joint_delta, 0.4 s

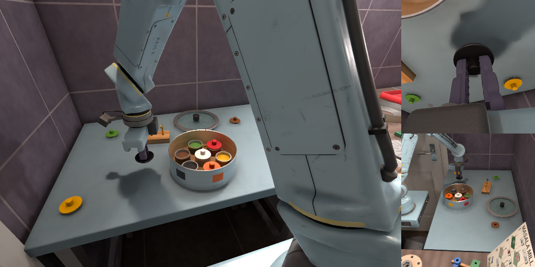R joints -34 22 -4 115 -10 50 118, 438 222 98, 0 1 -100, -98 22 0, 13. Torso joints 479. Camera 17 188 402, 81 -24 -53, -28 -96 0

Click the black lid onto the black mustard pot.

R570416476580496507405487
